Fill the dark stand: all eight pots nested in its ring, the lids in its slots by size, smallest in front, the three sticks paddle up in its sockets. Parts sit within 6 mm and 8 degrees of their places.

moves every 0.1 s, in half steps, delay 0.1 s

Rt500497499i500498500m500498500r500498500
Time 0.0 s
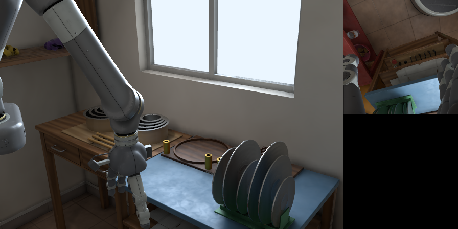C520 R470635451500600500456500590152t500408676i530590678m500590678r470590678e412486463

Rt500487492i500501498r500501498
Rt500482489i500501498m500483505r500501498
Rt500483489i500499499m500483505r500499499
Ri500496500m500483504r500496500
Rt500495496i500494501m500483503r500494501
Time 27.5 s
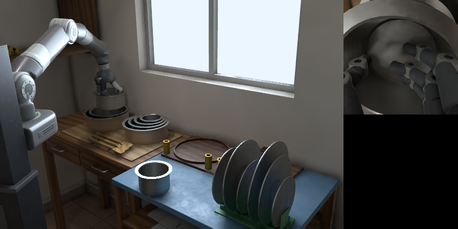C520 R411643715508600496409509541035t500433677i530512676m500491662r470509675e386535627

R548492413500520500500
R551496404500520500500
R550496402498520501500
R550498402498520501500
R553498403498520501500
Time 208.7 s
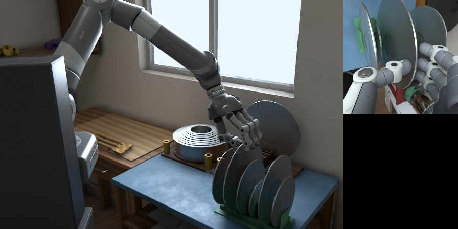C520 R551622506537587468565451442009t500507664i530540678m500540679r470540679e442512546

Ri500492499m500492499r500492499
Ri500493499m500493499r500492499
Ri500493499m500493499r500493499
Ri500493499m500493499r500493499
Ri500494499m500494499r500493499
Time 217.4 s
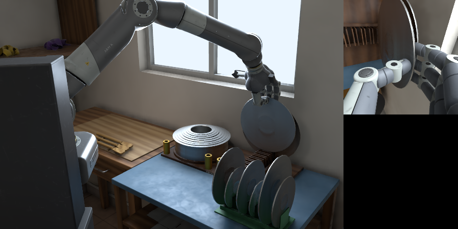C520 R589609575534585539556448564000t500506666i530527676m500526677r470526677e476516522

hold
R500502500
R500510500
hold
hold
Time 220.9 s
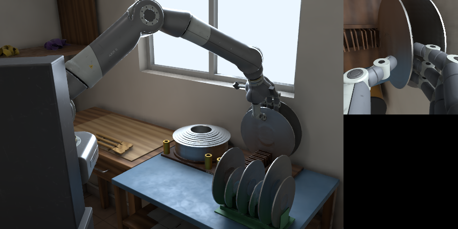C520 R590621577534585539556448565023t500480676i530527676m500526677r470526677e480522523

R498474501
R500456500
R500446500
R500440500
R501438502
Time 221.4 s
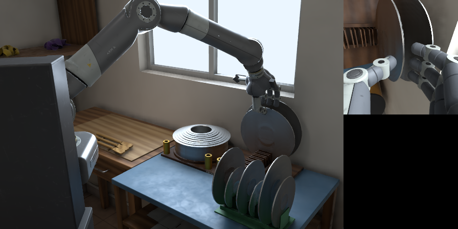C520 R590611576534585539556448564023t500480676i530527676m500526677r470526677e477518522

R505450507499500503500
R512468515
R527488529497502503500
R537502538493502505500
R527514533
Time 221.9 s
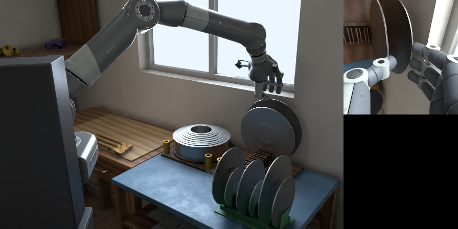C520 R594601581532587537558451565023t500480676i530527676m500526677r470526677e481525526

R512520517
R503510503
hold
hold
hold
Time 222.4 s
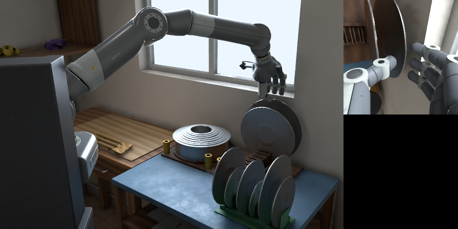C520 R597604584532588536558452566023t500480676i530527676m500526677r470526677e483529527

Rt500508499i500497501m500498501r500498501
Rt500511496
Rt500511496r500499501
Rt500511496i500500501
Rt500509497
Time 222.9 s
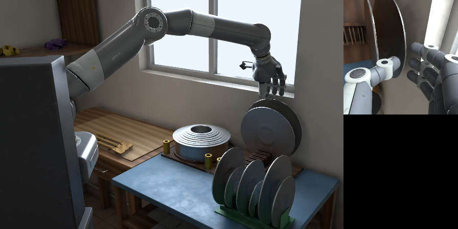C520 R597604584532588536558452566012t500490673i530524677m500525678r470525678e482528527

Rt500508497i500500501
hold
hold
hold
R500508500t500501500
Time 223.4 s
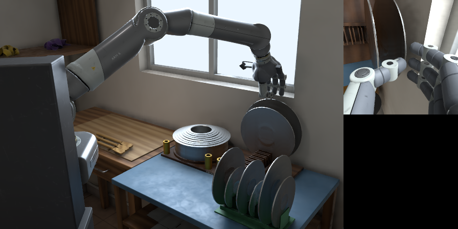C520 R597604584532588536558452566003t500498669i530524678m500525678r470525678e482528527

R501516502t500501500
R501518502
R500514500
R499510498
R499510498
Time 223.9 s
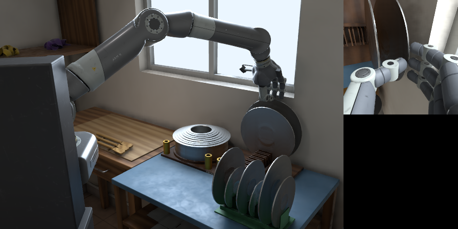C520 R597608584532588536558452566002t500499669i530524678m500525678r470525678e483530527

R497508499
R497506497
R494502494
R493500492m500500501
R493500492
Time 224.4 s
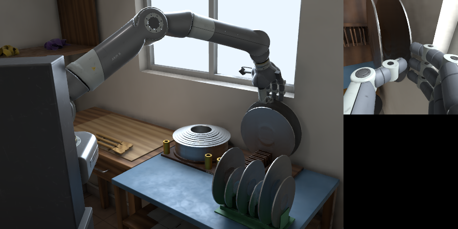C520 R596609583532588536558452566003t500499669i530524678m500525678r470525678e482528527

R493502492m500499501
R493502492m500498500
R493500492m500497500
R494500494m500496499
R494500494
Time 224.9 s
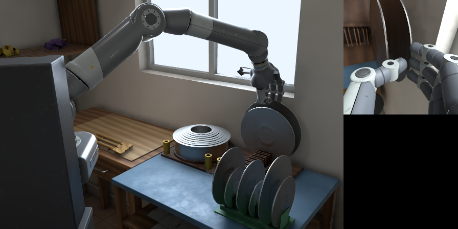C520 R594609581532588536558452566001t500499669i530524678m500524679r470525678e481525526

R497496497m500499499
R500490500m500501499
R500480500m500503500
R500470500m500502500
R500466500
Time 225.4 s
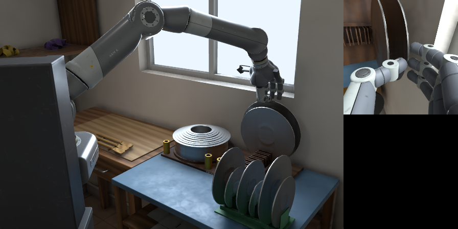C520 R594605581532588536558452566002t500499669i530524678m500524678r470525678e480523525

R498472501
R500486500
R500496500
hold
hold
R497500491500504500500
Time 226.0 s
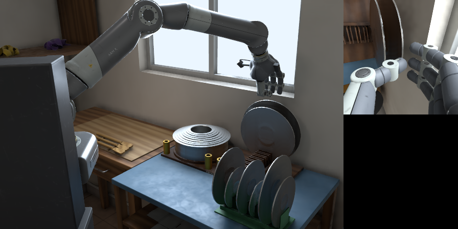C520 R594601581532588536558452566002t500499669i530524678m500525678r470525678e479523525

R495502479500510500500
R488504460500520500500
R484506444500528500500
R481510435500532500500
R481510428500536500500e460468508
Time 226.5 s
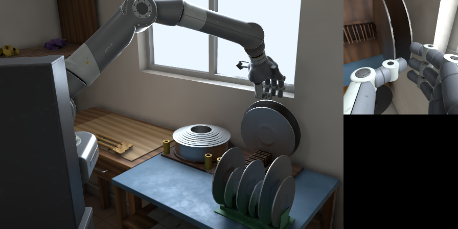C520 R591603570538588530568452555002t500499669i530524678m500525678r470525678e472515524

R482510426500538500500
R481510428498536501500
R480510426498536501500
R482512426498536501500
R483512428498536501500
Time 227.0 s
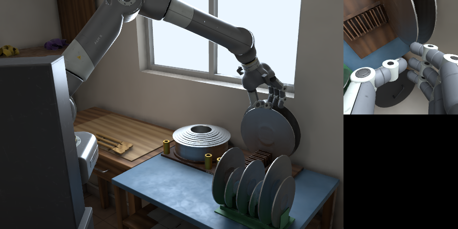C520 R586606550546587516583451528002t500499669i530524678m500525678r470525678e463508526

R483510428498536501500
R481510428498536501500
R481510428500536500500
R483512428500536500500
R483512428498538501500
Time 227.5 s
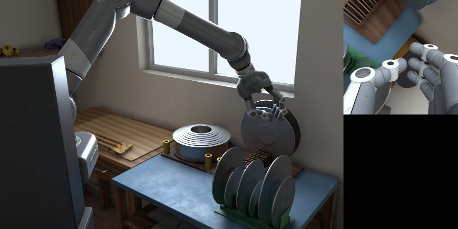C520 R581609529548587500587452498002t500499669i530524678m500525678r470525678e457507530

R483512428498538501500
R483510429498536501500
R482510426498536501500e500522530
R484512425498536501500e502526529
R483512429500536500500e507526525
